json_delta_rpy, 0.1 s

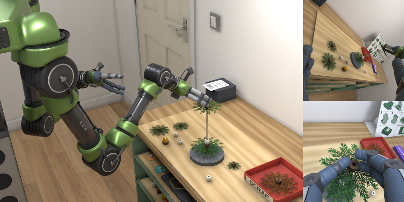R 651 -104 261, 74 -41 -54, -26 -91 33, 9, tips 0 -14 145, 12 10 145, -12 15 147. L 448 289 222, 81 -54 -22, -19 -60 77, 126, tips 0 75 145, 12 -74 147, -12 -74 147. Base. Camera -57 -1266 1005, 34 81 -48, 91 -41 -6

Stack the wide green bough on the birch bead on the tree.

{"right": {"position": {"x": -0.1, "y": -0.2, "z": -4.9}, "rotation": {"roll": -0.2, "pitch": 0.3, "yaw": 0.1}, "grip": 0.00}}
